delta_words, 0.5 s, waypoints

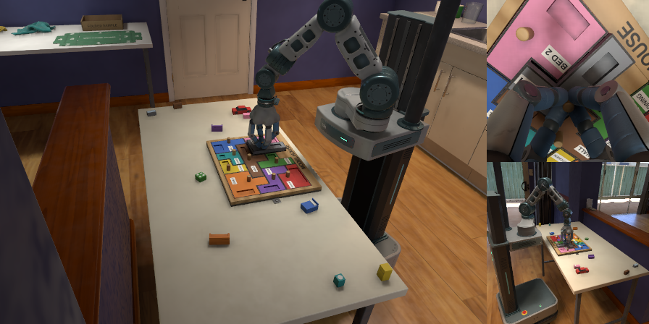R 92 674 1137, 0 100 0, 27 0 -96, 7, tips 0 -12 157, 13 0 157, 0 14 157, -13 0 157. Base. Camera 729, 1 56 83, 100 -3 0

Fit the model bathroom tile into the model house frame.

R right 1 down 10 tipnear 1 tipright 1 close 7t500518489i469501478m500469478r531501477 B500500500
